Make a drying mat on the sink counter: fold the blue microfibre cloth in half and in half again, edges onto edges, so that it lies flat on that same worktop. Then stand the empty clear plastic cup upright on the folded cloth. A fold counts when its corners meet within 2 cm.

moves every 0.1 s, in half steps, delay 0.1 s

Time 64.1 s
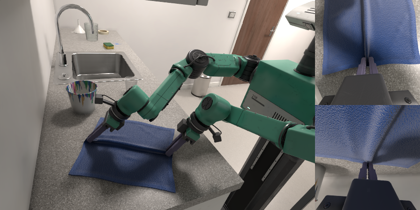C533 R450625377439579497500496400003e542563428 L520625366458591504516503599008e594554308

R524446550488542475500 L502444460487536485500
R529444554485544475500 L497442459485536483495
R533444553484544476500 L493442461484538485500
R534444551482544478500 L492444465483538489500e499472513
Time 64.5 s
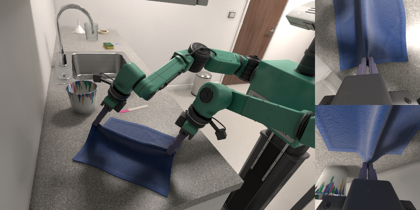C533 R455613388454589504468488406003e542557432 L519613357469595504542510590004e596549308

R538444550481544477500 L490444466481538491500
R543442548478544479500 L486444465480536489500
R545442545477542481500 L485444467480536492500
R547442541475542482500e510468548 L481444468479536494500
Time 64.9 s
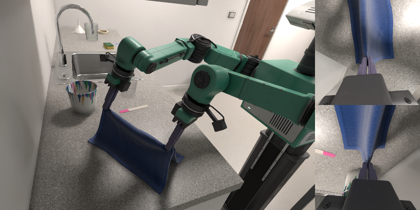C533 R463602397468595501439481423003e543550441 L516601350476597499566517574004e594544312

R549444538475540485500 L481444468480536495500
R549446532476538488500 L478446471480534498500
R549450524476536488500 L478452474482532499500
R537462516481528491500 L482462481484524499500
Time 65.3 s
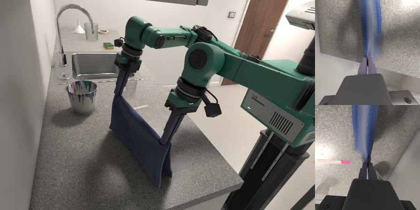C533 R473591404476597491419475447003e546545454 L511590344478597491582523552004e592541318

R527478512489518495500 L491478489492516500500
R532508513496508496500 L514510502496508499500
R544536520503502494500 L539536514501502496500
R560546529505500491500e514512549 L559548528504500493500e518504473
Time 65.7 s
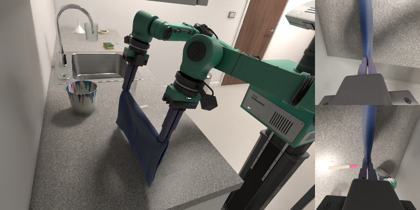C533 R479592407479597489414476454003e549546462 L513592344479597489586524546004e592542317

R572546537504500490500e520512555 L572546537505500491500e518502473
R579544541505502489500 L581546543505502489500e516506474
R581548543507502487500 L582548541507502487500e513510477
R576552539507500487500 L576552536507500487500e509512481
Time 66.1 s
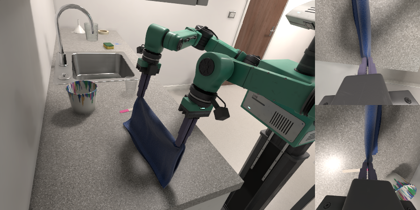C533 R495602416485599492413484454003e554549475 L528602353485599492587517546004e596542311

R570554536505500489500 L569554535505500489500e507514484
R565548533507500490500 L565550533505500489500e502516489
R560542532507500490500 L562542531507500490500e504512490
R555528529505500491500 L556528528505500491500
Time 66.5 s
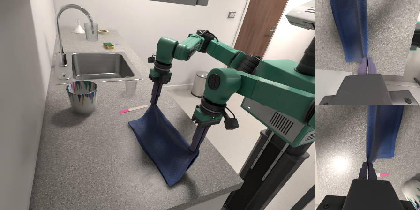C533 R509613423492600496412492453003e560555484 L542613360493600496588509547004e597545308

R547516523504500493500 L547516523504500493500
R530506512 L529506513
L511502502
hold
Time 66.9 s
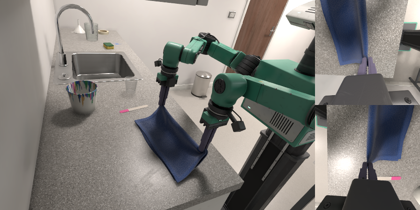C533 R515615426495600498412495453003e563557487 L548615363495600497588505547004e598545307

hold
hold
R503498500
R500494500 L501494499
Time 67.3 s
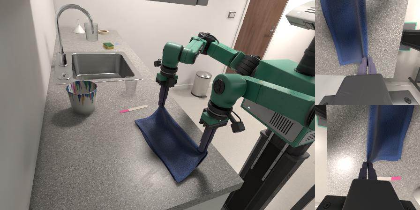C533 R515615426496600498412495453003e563557487 L548615363496600498588505547004e598545307

R494486497503502503500 L496486496503502503500
R481474491509502508500 L481474491507502507500
R467460483513502512500 L466462484509500511500
R450452475516502518500 L448456473513500515500
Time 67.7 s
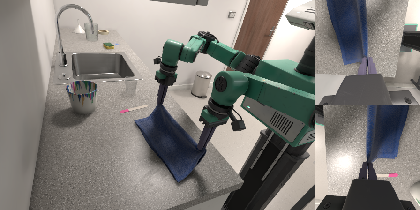C533 R510610424491600503412493454003e559554483 L544610361491600501588507547004e600545305

R435452467519502523500 L435454467515502519500
R428454463522504526500e461458425 L427454461515504522500e514504485
R425456457522504526500 L425456460515504522500e510504490
R425454457522504526500 L427456458515504522500e507510490
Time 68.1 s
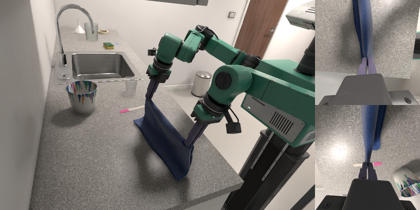C533 R495601417475595519412486454003e551546468 L528601354477597513588515546004e603546302

R427454458522504526500 L427456458515504522500e503510494
R431452463521506525500 L431452460515504522500
R437450465518506525500 L437448465513504521500
R451452473515504522500 L451452473510504518500
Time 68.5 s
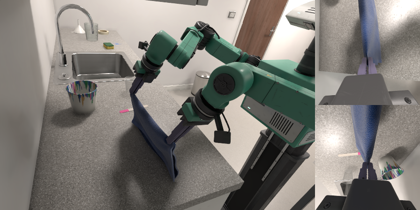C533 R480591408461586534413478455003e547542450 L513591345464590524586522545004e603548302

R471462484512504517500 L473462485507502512500
R487476493507502510500 L490476493503500508500
L499488499502500504500
hold
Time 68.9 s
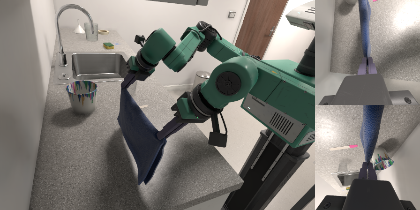C533 R475586406455580540414475455003e546541443 L509586343459587528585526545004e603548301

hold
R501498501 L501500501499500501500
hold
hold
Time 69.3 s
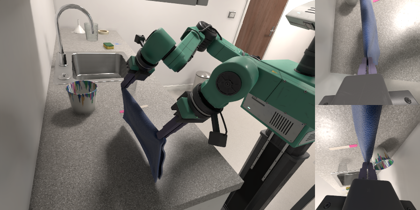C533 R475586406455580540414475455003e546541443 L509586343459587528585526545004e603548301

R509506505 L510504504500500500500
R516516509500500500500 L516514509
R527528515501500499500 L526528516501500496500
R537538521503500494500 L537538519503500494500
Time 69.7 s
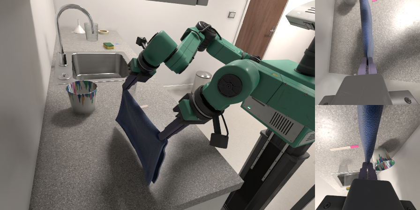C533 R478589407455580540415475454003e546542446 L511589345460587528586525546004e604549300

R550542528504500493500e502504532 L552542527504502493500e522510482
R565542533504502490500e505502538 L565542533505502491500e526508481
R576544539504502490500e506506544 L576544539505500491500e529510481
R579546541505500489500 L579548541505500489500
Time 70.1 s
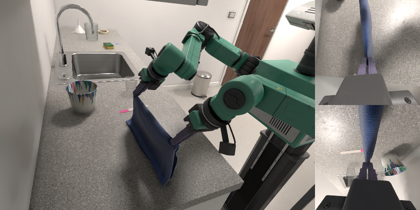C533 R491599414460582542413482454003e548543456 L524599351465588531587518546004e610551295

R575550540505500489500 L575550540505500489500
R568554539505502489500 L569552537505500489500
R563550535507502490500 L563550535505502491500
R560542532507502490500 L559544531505502491500
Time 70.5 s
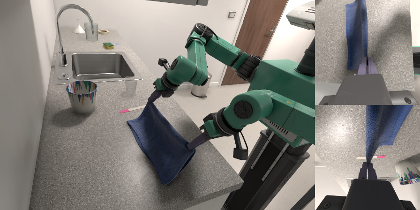C533 R505610422466582545412489453003e549546464 L539610359471589534588511547004e615555292

R555530529505500491500e508506521 L555530527505500491500
R546518524504500493500 L547516523504500493500
R529506513 L529506516
Le499494501
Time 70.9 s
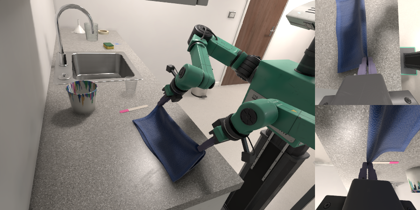C533 R514614427470583547412495453003e551548469 L548614364475590537588506547004e617557291

L500500500500500497500
hold
R501498501
hold
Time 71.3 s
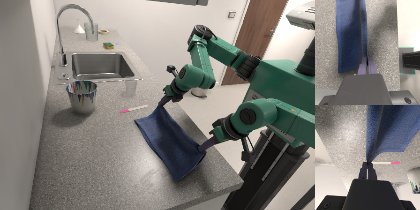C533 R514615427470583548412495453003e551548469 L547615364476590536588505547004e617556291

R507504504501500499500 L509506503
R516520507501500496500 L516520507503500497500
R524536512501500496500 L524536512
R532546519501500496500 L533546517504500496500
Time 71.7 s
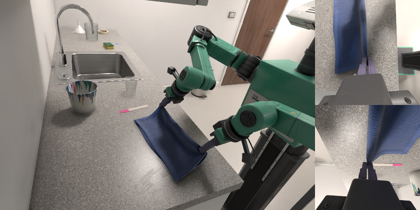C533 R517619428471583548412497453003e551549469 L550619365477590537588503547004e617558290

R535546519503500494500 L535546519503500494500
R530534515 L529534516
R520520511501500499523 L520520511501500499522
R511508505 L514508505
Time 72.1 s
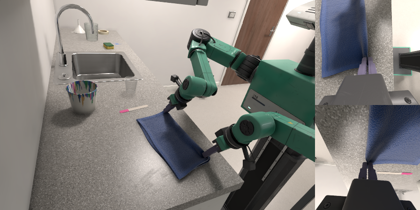C533 R523626431473583549412499453003e551553471 L556626368479590539588501547009e617561290

R507500504 L509500503
R506496503 L506496503
R504492501 L504492501
R504484501 L504484501
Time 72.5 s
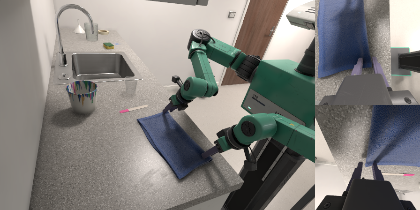C533 R523626432473583549412500453026e551553472 L557626369479590539588500547025e618561290

R503474500500498497509 L503476500499498499510
R500468497500492494500 L500472500499492499500
R493462493497482489510 L499466501500480497519
R484452485494470480500 L496456504498466496500e493470507
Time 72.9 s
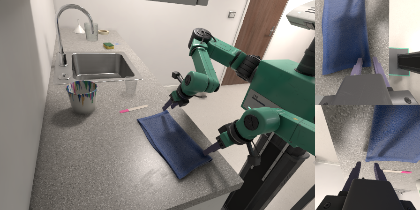C533 R523620431474585547415503447045e553551474 L557620369478590537585499553044e618559290

R475448474492460476509e510480504 L492448509498458493509
R471450464492454473500e504476496 L489448512498452493500
R469456457492454473500 L482450516498450493500
R467462453492454473500 L478456520498450493500
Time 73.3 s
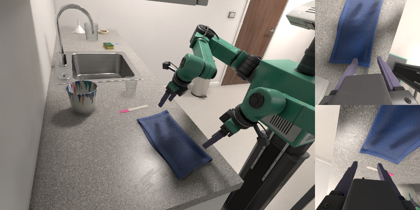C533 R517610424479592534437514423054e554547474 L554610371471592526562497578053e613551294

R469468449491452472500 L475460526498452493500
R471472446491452472500 L474466533498452493500
R478474441492452473500 L473470538498450493500
R487476438492452473500 L473476540497450494500
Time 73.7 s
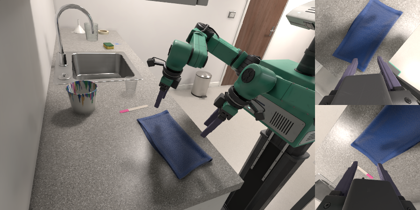C533 R510604412489597522471518406054e551544466 L548602378469594514530496595053e602543304

R494480437491454472500 L473480540498450493500
R501484435489454473500e483494443 L473484540500450494500e457472572
R506486435489454473500e485496440 L474488542500450494500
R516486436491452475500e485504440 L476492543498452496500
